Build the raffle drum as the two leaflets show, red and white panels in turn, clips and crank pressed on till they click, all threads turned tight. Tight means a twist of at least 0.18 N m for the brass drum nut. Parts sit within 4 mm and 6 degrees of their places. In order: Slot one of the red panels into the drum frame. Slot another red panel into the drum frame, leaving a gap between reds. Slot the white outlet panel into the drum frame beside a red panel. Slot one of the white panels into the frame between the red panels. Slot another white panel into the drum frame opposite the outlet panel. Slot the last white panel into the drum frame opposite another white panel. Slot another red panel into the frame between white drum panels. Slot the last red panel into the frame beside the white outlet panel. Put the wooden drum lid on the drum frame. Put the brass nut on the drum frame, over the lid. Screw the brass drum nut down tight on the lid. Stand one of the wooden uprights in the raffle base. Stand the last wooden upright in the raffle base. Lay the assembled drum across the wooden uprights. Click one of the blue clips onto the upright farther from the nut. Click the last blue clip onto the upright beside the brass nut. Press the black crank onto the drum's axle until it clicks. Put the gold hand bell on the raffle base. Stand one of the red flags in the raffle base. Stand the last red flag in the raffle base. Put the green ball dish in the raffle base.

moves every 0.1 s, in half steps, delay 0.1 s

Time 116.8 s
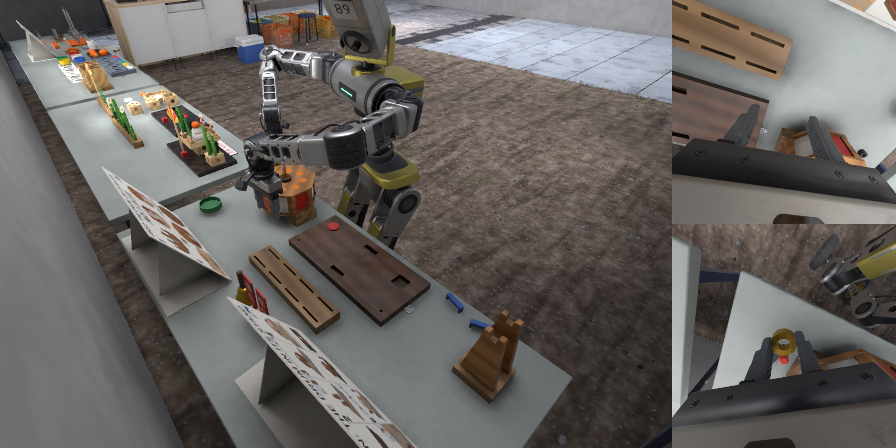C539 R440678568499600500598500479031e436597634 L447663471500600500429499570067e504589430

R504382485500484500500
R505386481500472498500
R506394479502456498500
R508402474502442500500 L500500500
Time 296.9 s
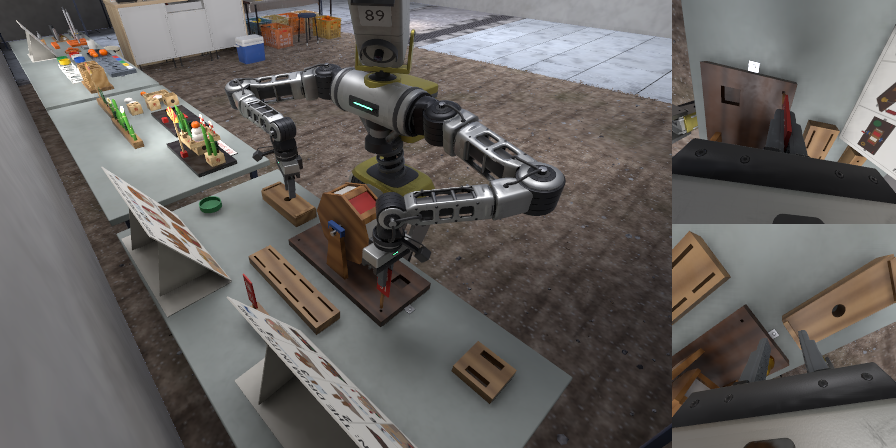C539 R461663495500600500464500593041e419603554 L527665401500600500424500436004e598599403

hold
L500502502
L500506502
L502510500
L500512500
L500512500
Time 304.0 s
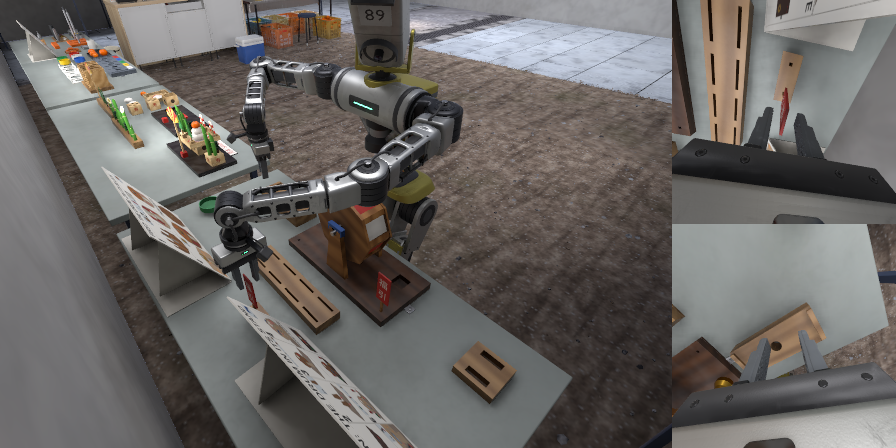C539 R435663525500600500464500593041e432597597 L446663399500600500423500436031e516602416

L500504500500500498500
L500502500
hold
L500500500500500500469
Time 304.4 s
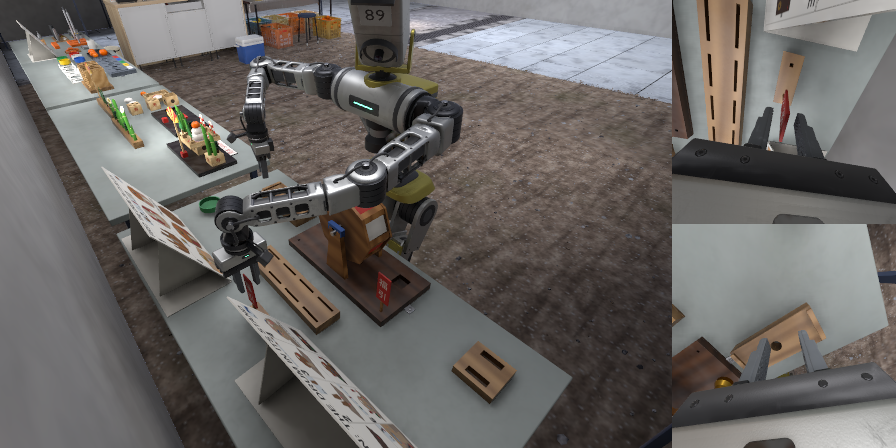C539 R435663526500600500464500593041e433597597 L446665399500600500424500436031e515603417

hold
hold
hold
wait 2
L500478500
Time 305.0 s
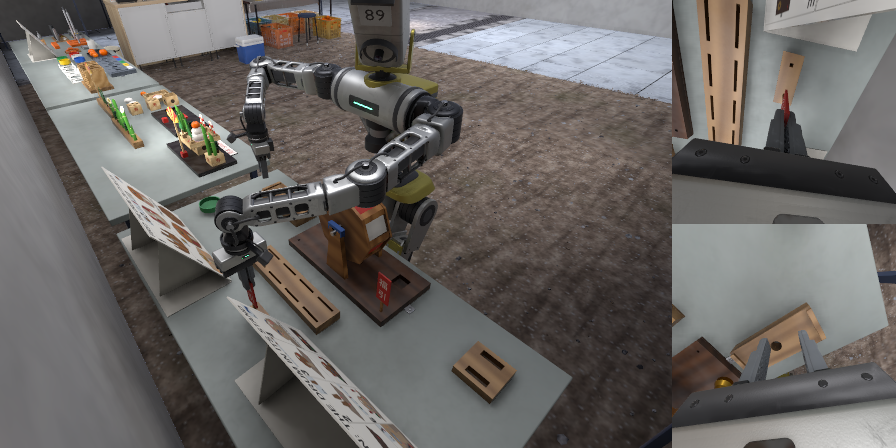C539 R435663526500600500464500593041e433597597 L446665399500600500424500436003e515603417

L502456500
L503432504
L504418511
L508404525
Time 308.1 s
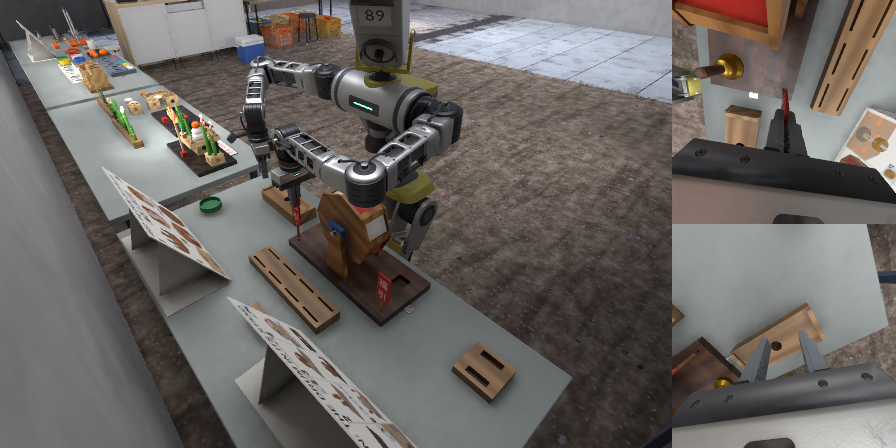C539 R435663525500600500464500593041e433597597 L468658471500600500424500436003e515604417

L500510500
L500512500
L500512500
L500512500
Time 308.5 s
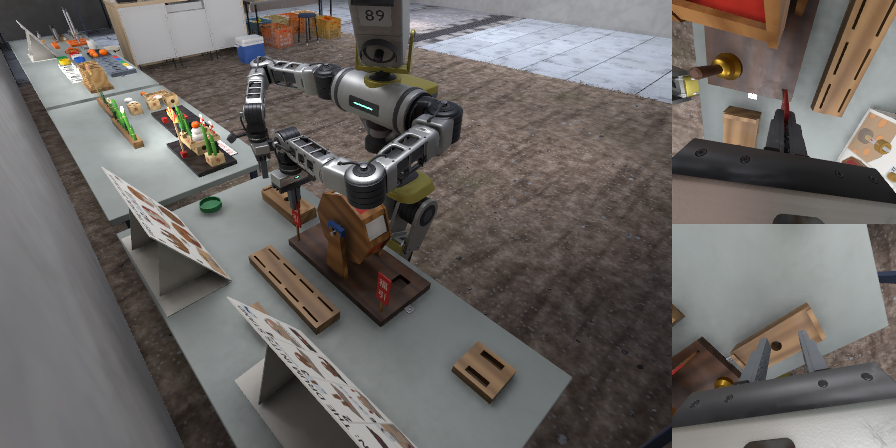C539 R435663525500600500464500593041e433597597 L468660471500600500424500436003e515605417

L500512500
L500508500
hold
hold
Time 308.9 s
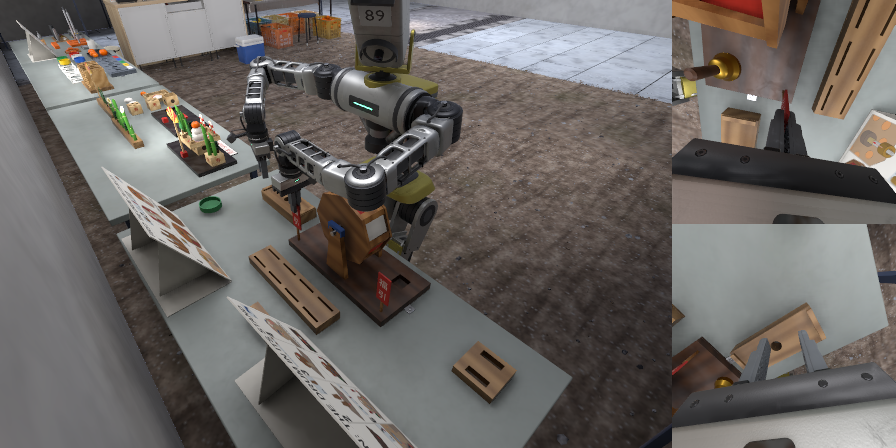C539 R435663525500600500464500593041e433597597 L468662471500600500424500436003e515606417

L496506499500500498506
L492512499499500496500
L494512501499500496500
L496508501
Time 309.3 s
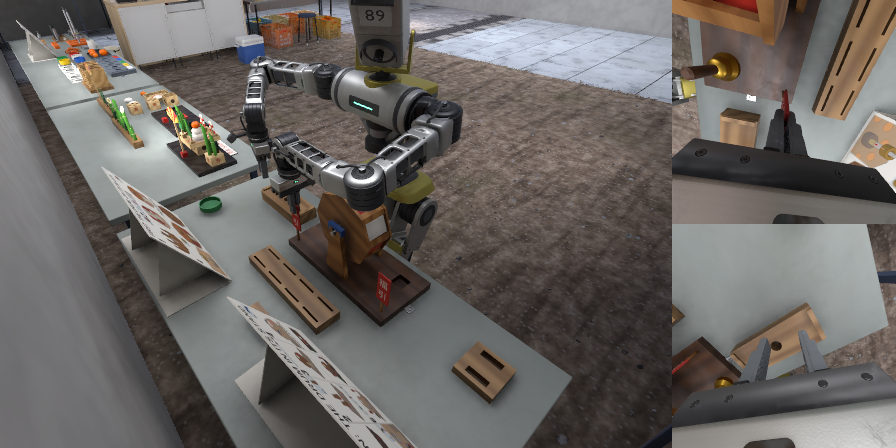C539 R435663526500600500464500593041e433597597 L467664471502600500424502436004e514607418

hold
L500502500
L500502500
L500502500500500500525
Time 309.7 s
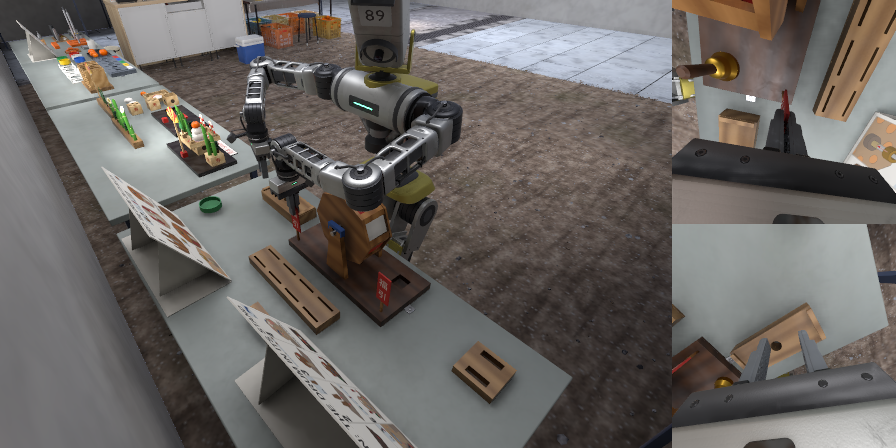C539 R435663526500600500464500593041e433597597 L467665471503600499424502436004e514607419

hold
hold
hold
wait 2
L500482500e498482498
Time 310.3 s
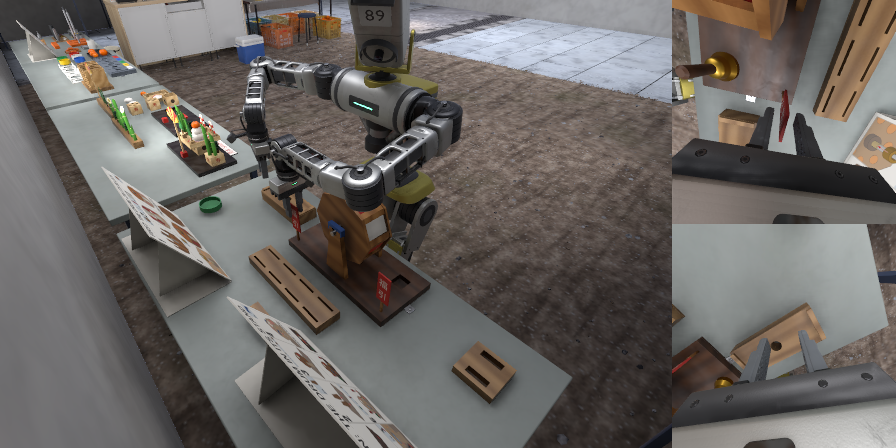C539 R435663526500600500464500593041e432597597 L467665471503600499424502436029e514608419

L500464500
L500456500
L500462500
L500476500
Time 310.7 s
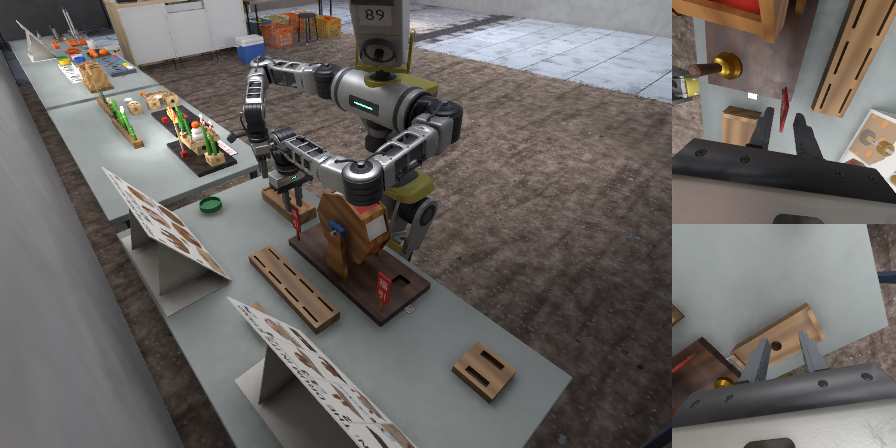C539 R435663526500600500464500593041e433597597 L467659471503600499424502436029e513603418

hold
hold
hold
hold
R493504497503520504508 L500468500
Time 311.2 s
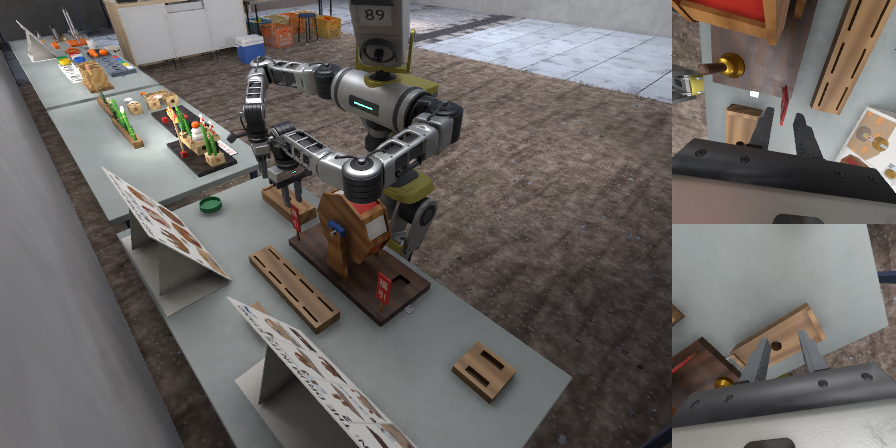C539 R435663526500600500464500593041e432597597 L467656471503600499424502436029e513602418

R486508492507542505514 L500440500
R482510489507556507500 L500452500
R480510487508564509505e480504465
R478512488508568511500e480504465
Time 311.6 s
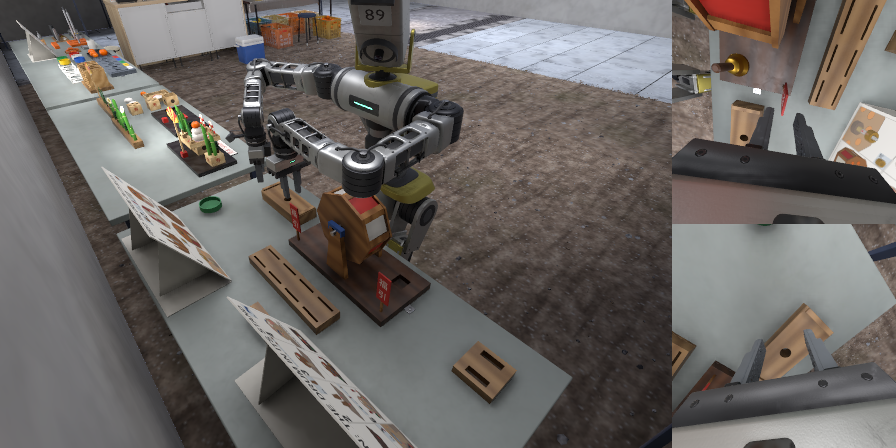C539 R432665524497600505495495600060e430598593 L467647471503600499424502436029e513598418

R478514488506570513504e480502467
R478514488507570515500
R475512486505568515505
R475512486503568516500
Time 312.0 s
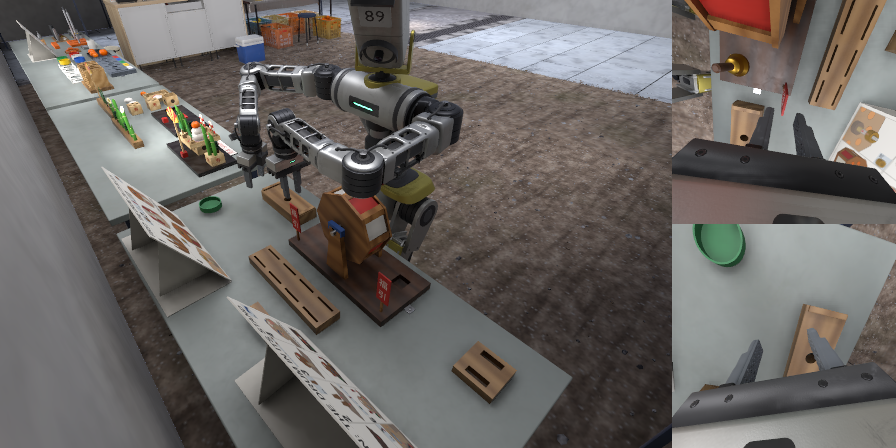C539 R427667521491599513546493589069e426599585 L467647471503600499424502436029e513598418

R476514488503568518505 L500500500
R477514486503568520500
R475514486502568522505
R476512488500568522500
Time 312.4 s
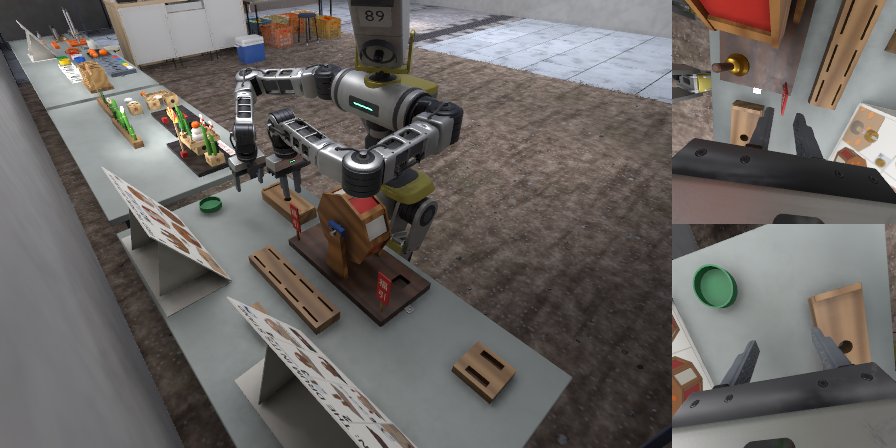C539 R422670518486597521584500555079e423601578 L467647471503600499424502436029e513598418

R476512488500566522505
R476514488498566525500
R478514488499564527505
R476514488497564527500e495508468
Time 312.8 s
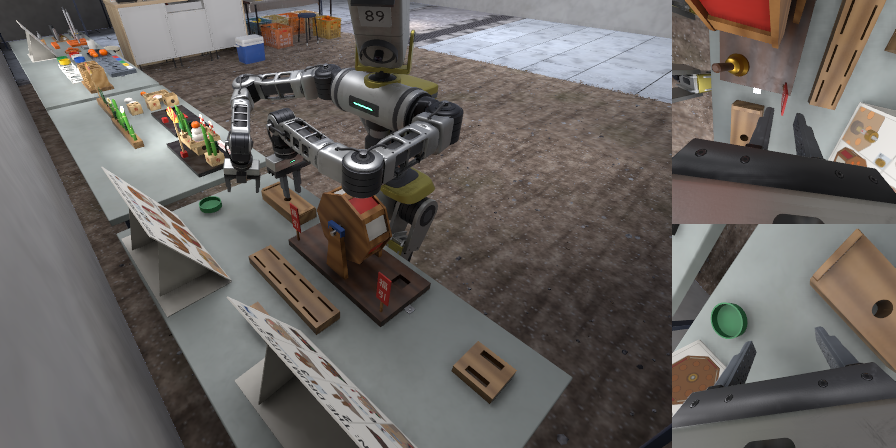C539 R417673515481594528598517508089e421604571 L467647471503600499424502436029e513598418

R475514486495564529504
R476514488495564529500
R476514490495562529505
R474514490494562534500
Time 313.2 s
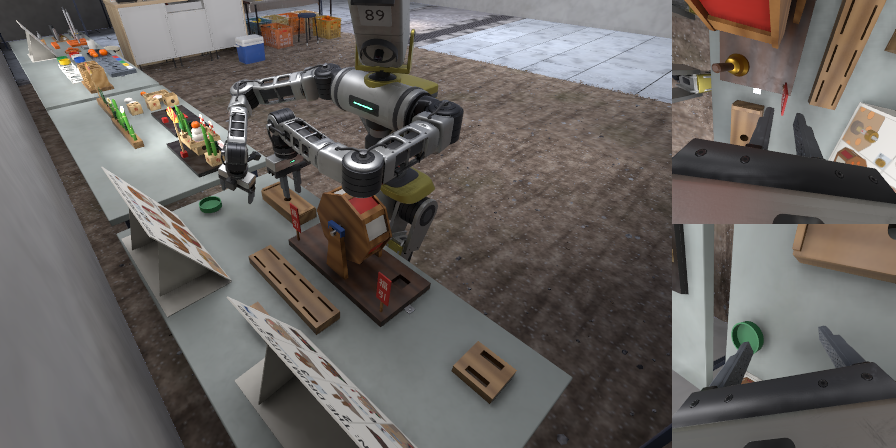C539 R411676512477591535585536463098e421607564 L467647471503600499424502436029e513598418

R476514490494562534500
R476514488492560534500
R476514490492560536500
R476514490490560538500e503514469
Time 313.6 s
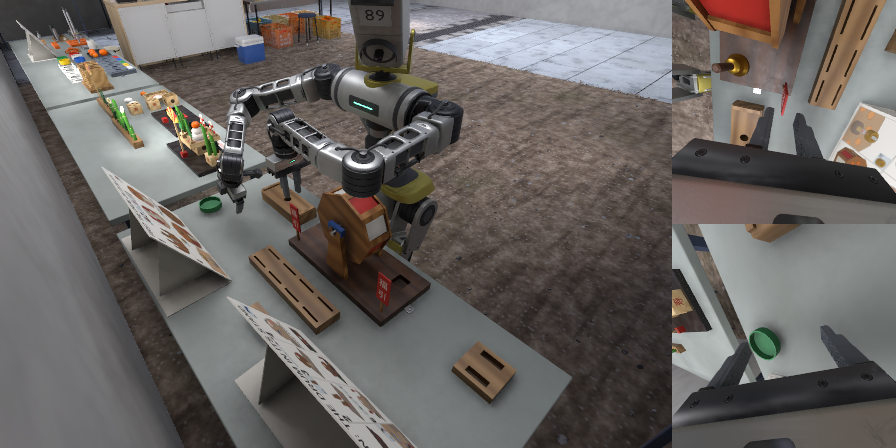C539 R406679510472586542549550429098e421612557 L467647471503600499424502436029e513598418

R476514492490558538503
R474514492491556540500
R474516492489556541500
R477516494487554541500
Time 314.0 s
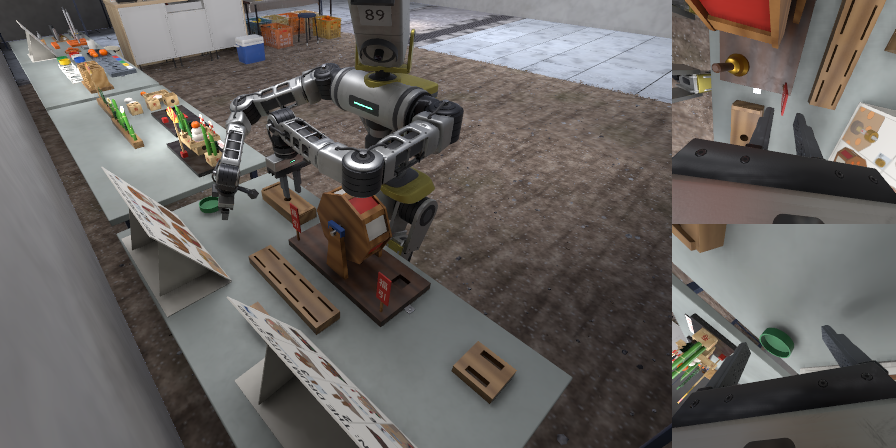C539 R400683508467580550492550414101e423617549 L467647471503600499424502436029e513598418

R477516496487554543500
R475516496487554545500
R475518498485552545500e510518474
R478518502485550545500e508514478
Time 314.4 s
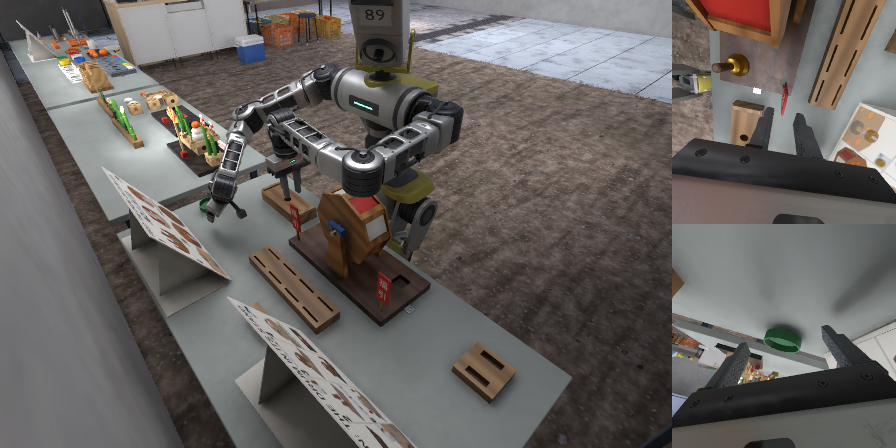C539 R395686507464575556450535421101e424620545 L467647471503600499424502436029e513598418

R479516506485548545500
R478516514487540541500
R479514520489530532500
R483510521493518519500
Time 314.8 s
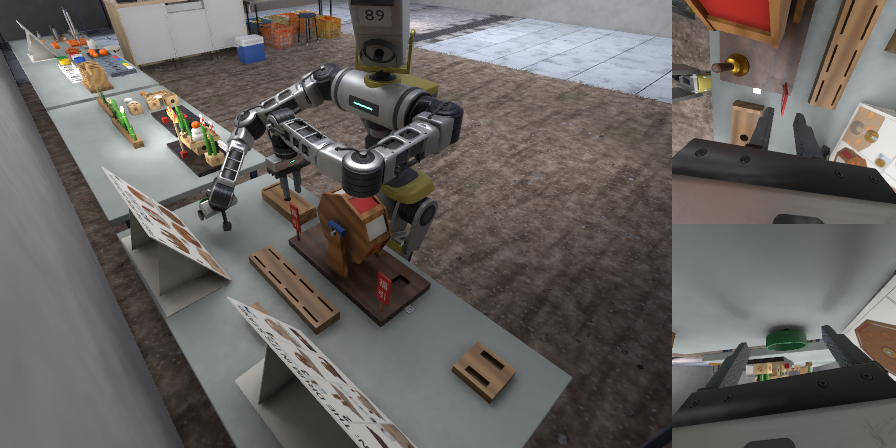C539 R391690509461569560420506440101e426624541 L467647471503600499424502436029e513598418

R489504516497508509500
R495502509
R498502502500500500500
hold
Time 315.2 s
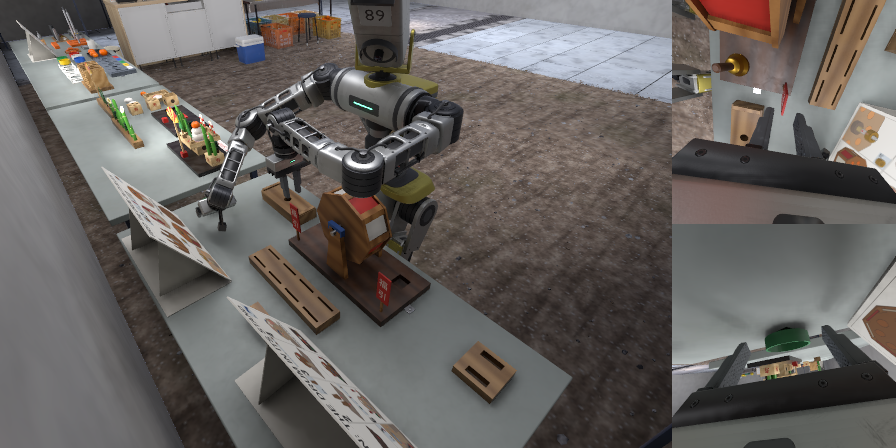C539 R389691512460568561416500445101e427625543 L467647471503600499424502436029e513598418

hold
hold
R503500504500490500500
R503500508500480500500
R504500511500472500500
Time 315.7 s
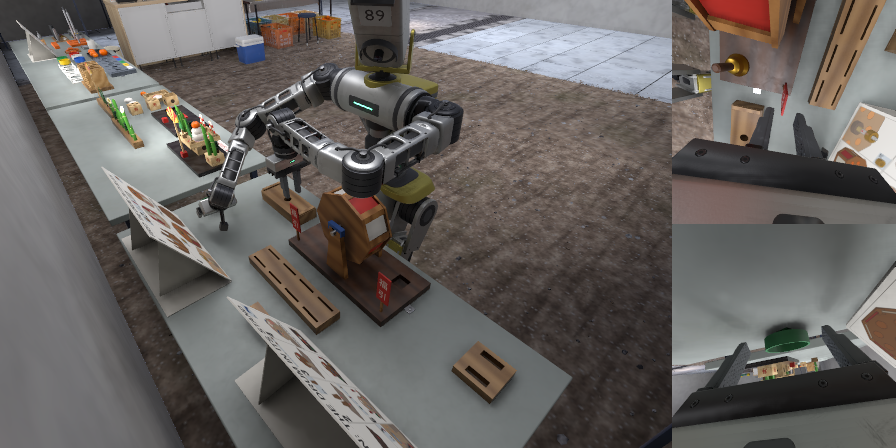C539 R389691512457568559419500441101e426625544 L467647471503600500424502436029e513598418

R504500513500470500500
R501502516500470500500
R495504517500474500500
R482506523500484500500
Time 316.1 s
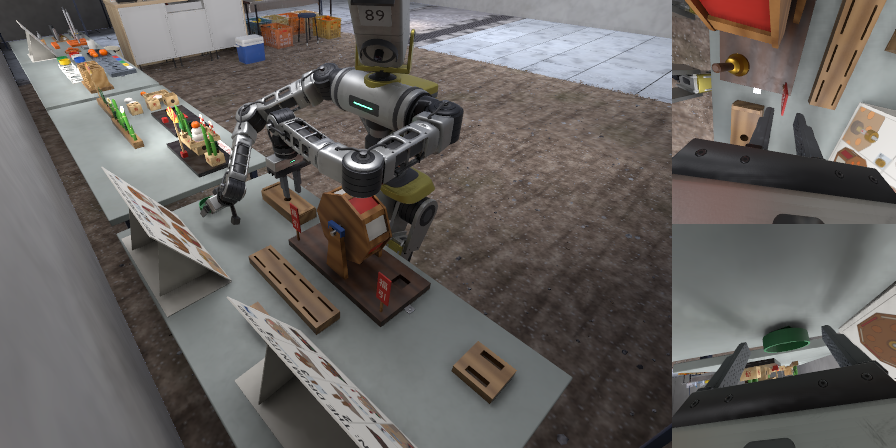C539 R389691516445568548434500425101e425624553 L467647471503600500424502436029e513598418

R470508527500492500500e496486525
R468508528
R473506523
R484504513
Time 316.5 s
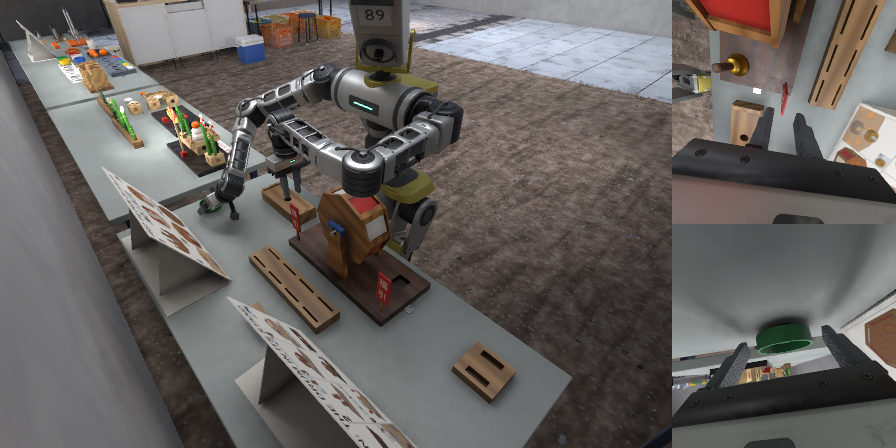C539 R383693521442568545438500421101e424621559 L467647471503600499424502436029e513598418

R491500506
R496500503
hold
R500500500500500500472
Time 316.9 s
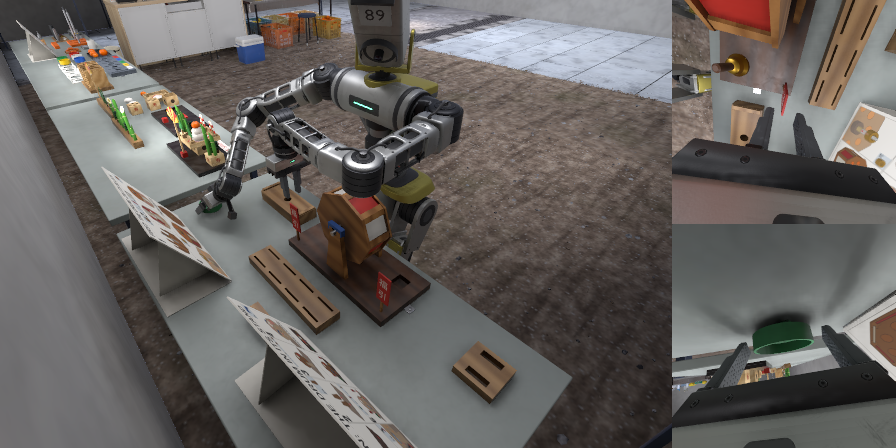C539 R382693522442568545438500421101e424621560 L467647471503600499424502436029e513598418

hold
hold
hold
hold
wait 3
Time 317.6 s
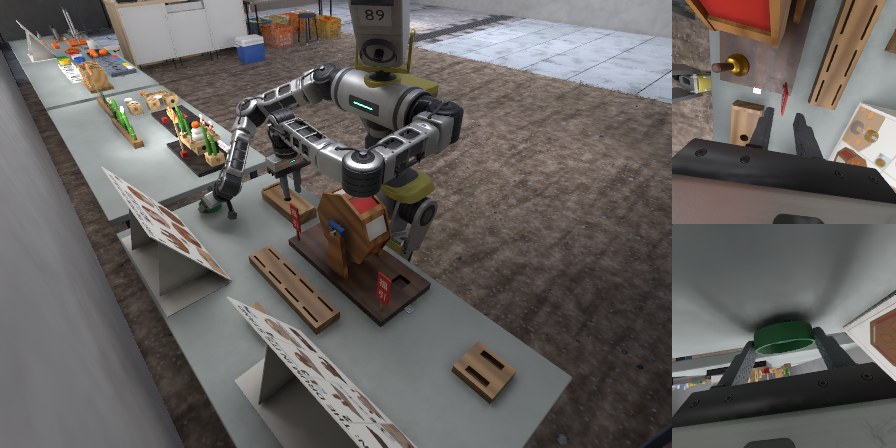C539 R382693522442568545438500421079e424621560 L467647471503600499424502436029e513598418

hold
R500500500500500500491
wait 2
R502474498
R503446495
R507420491
R509404484e487458508
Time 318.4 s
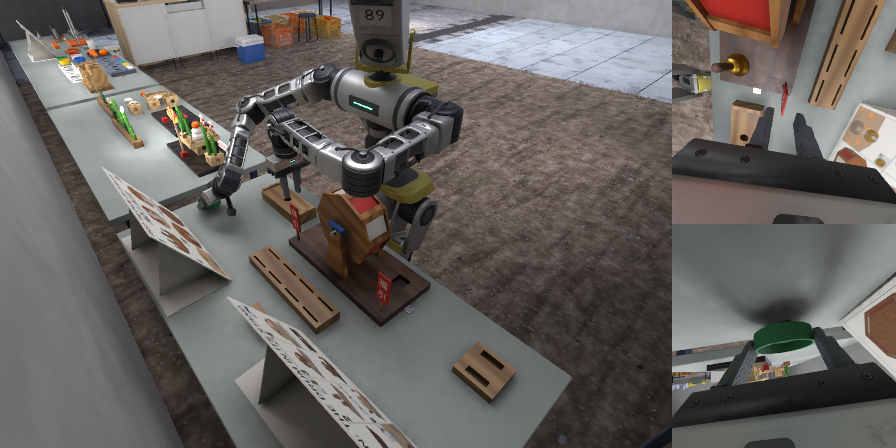C539 R382687522442568545438500421078e424619561 L467647471503600499424502436029e513598418

R513394480
R514392477
R514392477
R516392475e490458490
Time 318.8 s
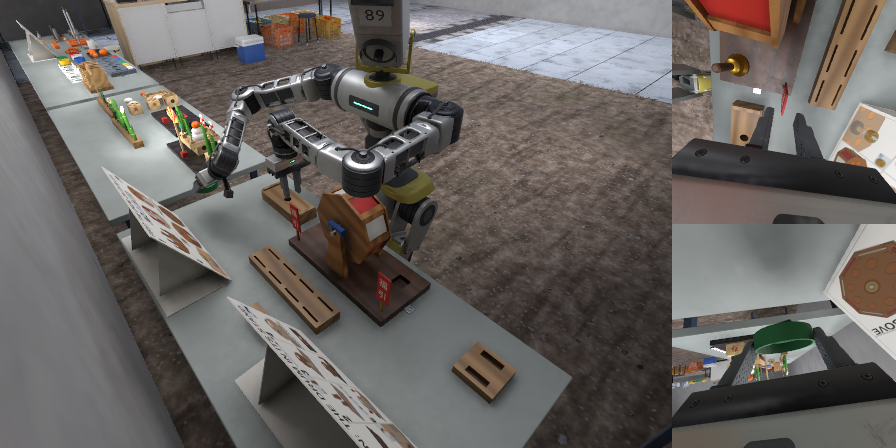C539 R385666518442568545438500421078e421610563 L467647471503600500424502436029e513598418

R516394473e488440480
R516394473500500500500e489416473
R516392473e494394475 Le498496500
R518394475e502392475
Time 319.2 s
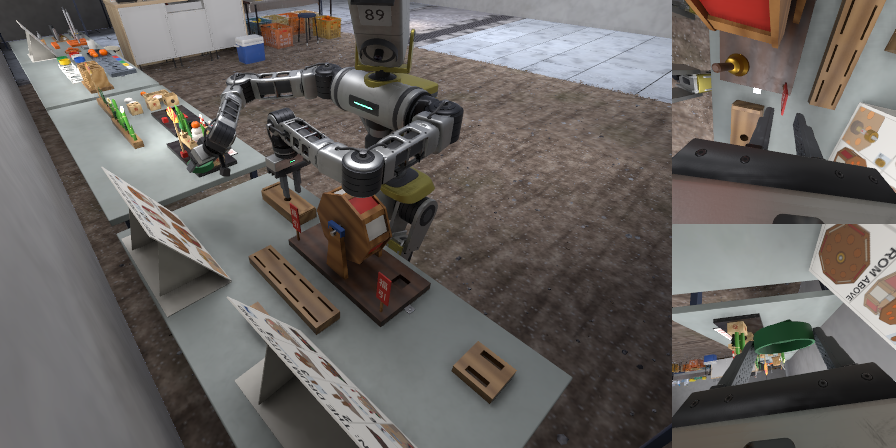C539 R388642512442568545438500421078e419597559 L467647471503600499424502436029e513598418

R516400475e510402474
R514408475e514414477
R511432482e515434481
R506456489e514452485
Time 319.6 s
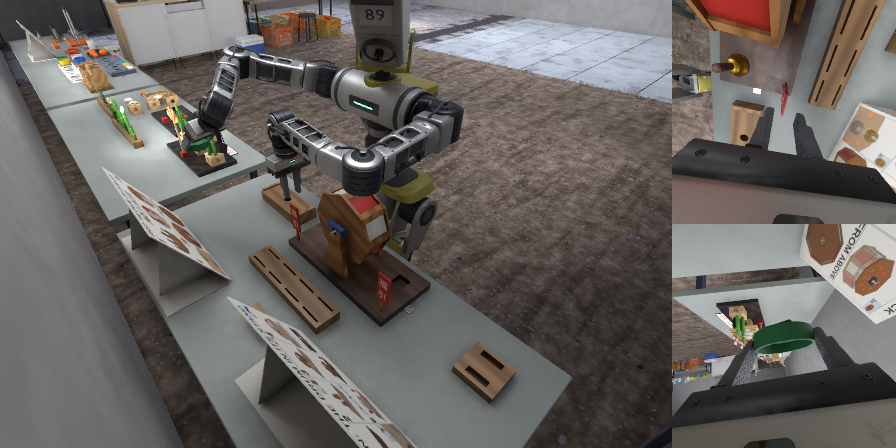C539 R392621507442568545438500421078e421576554 L467647471503600499424502436029e513597418

R501480496
R500494498
hold
hold
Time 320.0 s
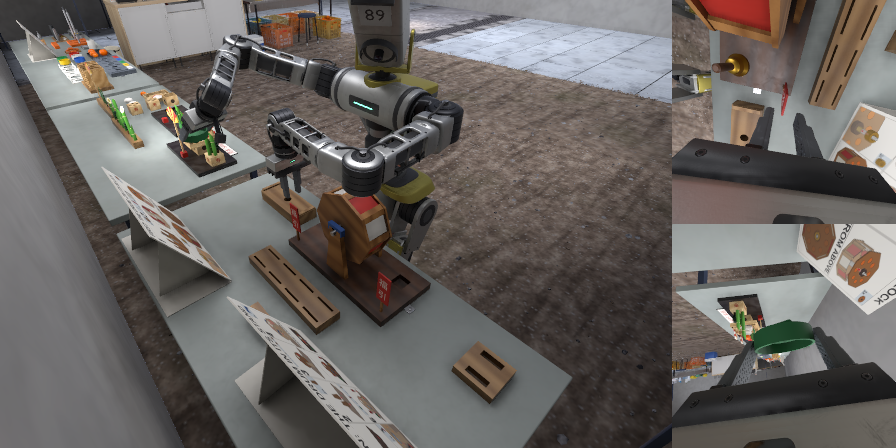C539 R393615505442568545438500421078e423570553 L467647471503600499424502436029e513597418

L500470500
L500442500
L500430500
L500436500e500454502
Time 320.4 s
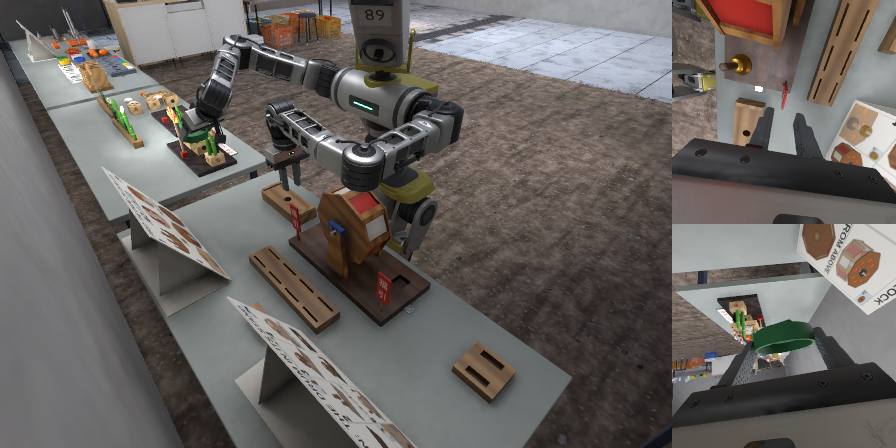C539 R393615505442568545438500421078e422570552 L467639471503600500424502436029e513594418

L500460500
L500486500
hold
hold
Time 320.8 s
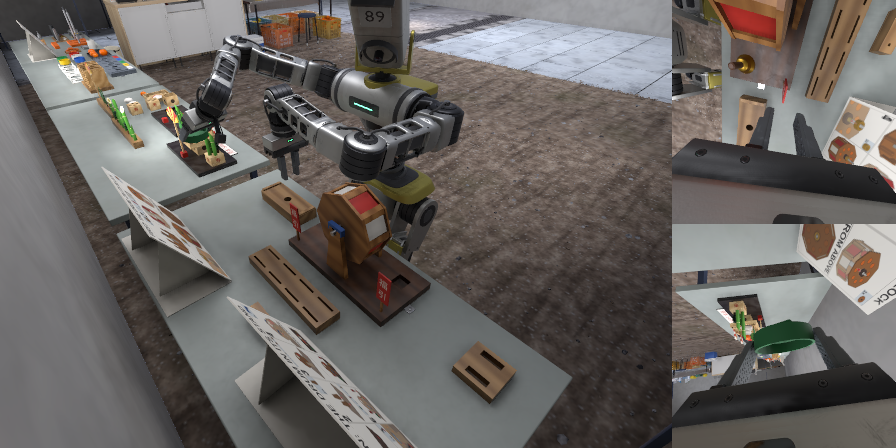C539 R393615505442568545438500421078e423571552 L467632471503600500424502436029e513588419

B499500500
B493500502
B482500506
B469500511
B457499515
